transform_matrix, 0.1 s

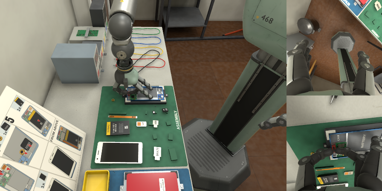R 487 -285 20, -5 3 -100, -84 55 6, 3, tips 0 -12 129, 23 95 135, 0 9 131, -23 93 137. L 367 222 255, 0 0 -100, 0 -100 0, 126, tips 0 76 145, 23 -74 147, 0 -74 147, -23 -74 147. Base. Camera 744 168 625, -38 -52 -76, -82 56 3
right matrix: -0.546 -0.836 -0.050 0.487 -0.837 0.546 0.030 -0.285 0.003 0.058 -0.998 0.020; gripper: 0.003; thumb: 0.000 -0.012 0.129; index: 0.023 0.095 0.135; middle: 0.000 0.009 0.131; ring: -0.023 0.093 0.137
left matrix: 1.000 0.001 -0.001 0.367 0.001 -1.000 0.000 0.222 -0.001 0.000 -1.000 0.255; gripper: 0.126; thumb: 0.000 0.076 0.145; index: 0.023 -0.074 0.147; middle: 0.000 -0.074 0.147; ring: -0.023 -0.074 0.147
base: 0.000 0.000 0.000

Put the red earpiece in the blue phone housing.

right matrix: -0.546 -0.836 -0.052 0.486 -0.838 0.545 0.030 -0.285 0.003 0.059 -0.998 0.019; gripper: 0.000; thumb: 0.000 -0.010 0.128; middle: 0.000 0.007 0.130; ring: -0.023 0.096 0.135
left matrix: 1.000 0.001 -0.003 0.367 0.001 -1.000 0.000 0.222 -0.003 0.000 -1.000 0.255
